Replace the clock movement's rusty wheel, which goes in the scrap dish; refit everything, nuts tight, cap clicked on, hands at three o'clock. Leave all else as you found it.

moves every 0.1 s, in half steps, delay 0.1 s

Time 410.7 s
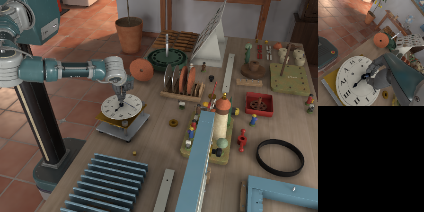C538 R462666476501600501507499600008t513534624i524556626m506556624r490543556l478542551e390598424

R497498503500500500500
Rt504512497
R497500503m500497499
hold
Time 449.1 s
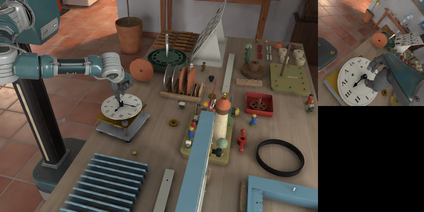C538 R461662475500600500510500599026t515526625i524567626m506567625r490540566l479539560e388595423

hold
Rt500496501i499506501m500496498
Rt500485502i497518502m499484486
Rt500472500i496530500m499479470
Rt500468498i495530497m500482459
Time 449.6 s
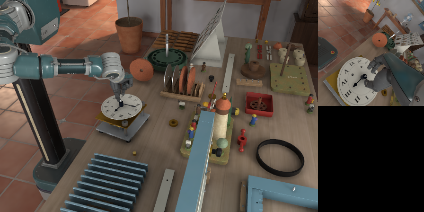C538 R461662475500600500510500599036t515517626i522580628m505556616r490540566l479539560e388595423

Rt501476497i494520496m501493466
Rt500488497m501498484
Rt500496499m501499494
Rm500500497
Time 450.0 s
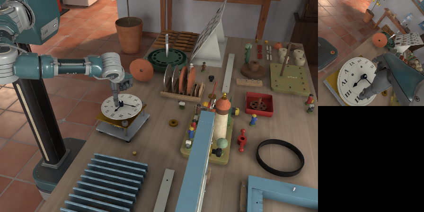C538 R461662475500600500510500599071t515488623i516605624m506543577r490540566l479539560e388595423

hold
R497496503
R497480503
R500464500500502500500t500502501i499497501e496484499
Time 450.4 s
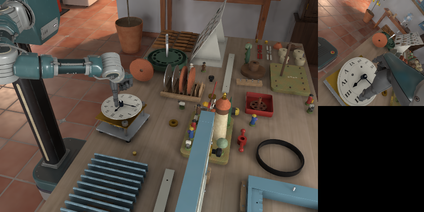C538 R461662475500600500510500599072t515488623i515605624m506544575r490540566l479539560e388594423

R504462485500512500500t500508501i499492501e490480497
R512476466500526500500t500511501i500488501
R523514441500546500500t500513501i500488498
R529552420500560500500i500488491
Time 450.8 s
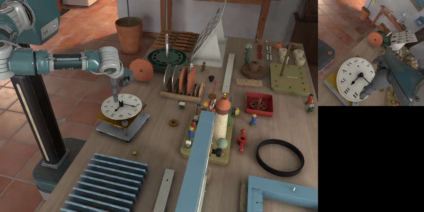C538 R464657467500600500530500596054t515499626i515592625m506544575r490540566l479539560e383592421

R532574410500568500500i501487484
R533576409498570499500t500501497i501489485e484518495
R533576409498572499500t500505493i501490492e491514498
R532574410498570499500t500510485i501490497e502514501
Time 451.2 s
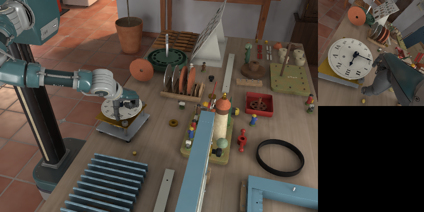C538 R471671450499600500568500573041t515504624i516577609m506544575r490540566l479539560e380596420

R530572413498566499500t501511484i501495500
R528570422497560497500t501510489i501495500
R518566450497540497500t501510495
R508558478498520499500t501509499i500499500
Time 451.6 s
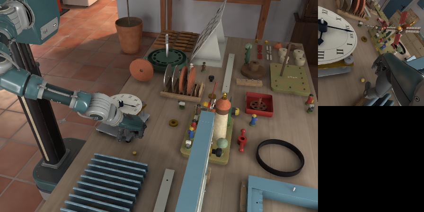C538 R477687432500600500594500535023t516518607i517569608m506544574r490540566l479539560e383601421

R502546494t500500499i500497499m500500499r500500499l500500499
R500532500t500497500i500499500m501500500r499500500l500499500
R497516503t500502500m501500500r500500501
Ri500501500m500500501r500500501
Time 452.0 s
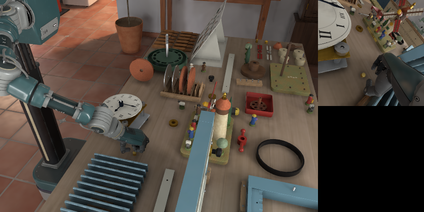C538 R478696430500600500595500530019t517521607i517567608m507543574r490540566l479539559e385605423

R499498504t501505500
Rt500501499i500498499m499500500r500500499l500501500
Rt501501499i499500500
Rt500501500i500501500
R497496503
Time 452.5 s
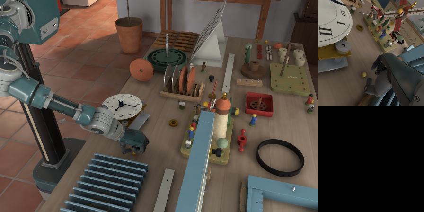C538 R478697430500600500595500530014t517526606i517567607m506543574r490540566l478539560e385605423

hold
hold
hold
R497512510
R496528515t500503500i500497500
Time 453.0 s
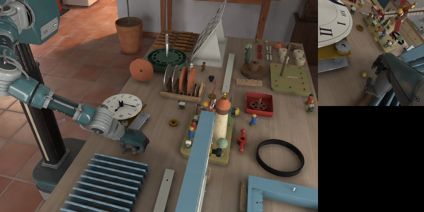C538 R478697431500600500595500530014t517526607i517568607m506543574r490540566l478539560e385605423

R495534512t500505499i500495500
R496532507e512516507
R496518505t500503500i500495500e509508505
Ri500495500e502506501
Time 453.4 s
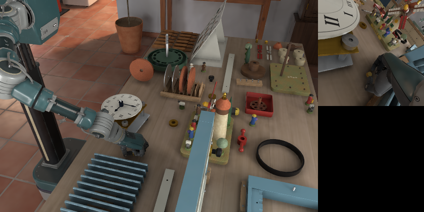C538 R477704432500600500595500530008t517531606i518564608m506543574r490540566l478539560e388608424

R497498503t500501500i500495500
Rt501502500i501495500
Rt501503500i501495500
Rt500499500i500499499
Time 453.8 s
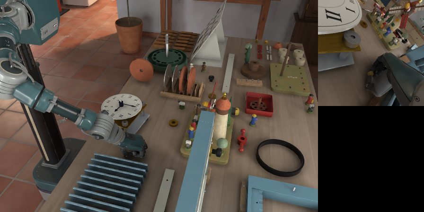C538 R477704432500600500595500530004t518533607i518559608m506543574r490540566l478539560e387608424

Rt500501499i500498498m500500499l500500499
Rt500504497i500496497m501500497r500500497l500500497
Rt501506497i501495497l501500497
Rm500500497r500500497
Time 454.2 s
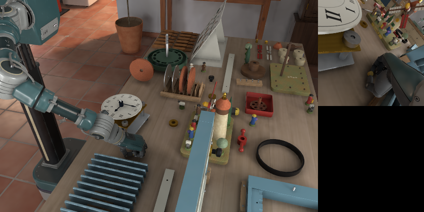C538 R477704432500600500595500530002t518534605i518558607m507543572r490540563l479540557e387608424

Rt500505498i501494497m500500497r500500497l501501498
Rm500500497l501500498
Rm500500497r500500497l500500498
R499494504m500500497r500501497l500500498
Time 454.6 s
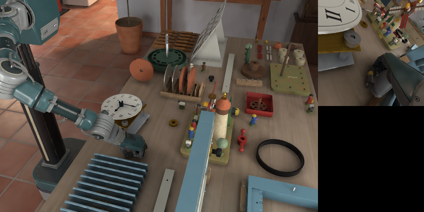C538 R477704432500600500595500530002t517534606i518558607m507543568r490540561l479540555e387608424

R499480504
R497462503m500500497r500501498l500501498
R498444506
R495432512
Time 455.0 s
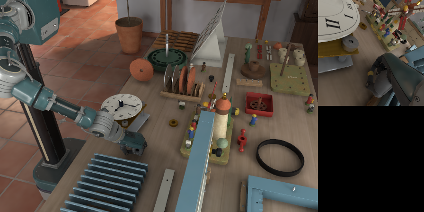C538 R477699432500600500595500530002t517534606i518558607m507543565r490541558l479541553e386604423

R492430522m500501498r500501499l500501499
R488432534
R481430554e474466491
R473428574m500501500r499501499l500500499e466472491
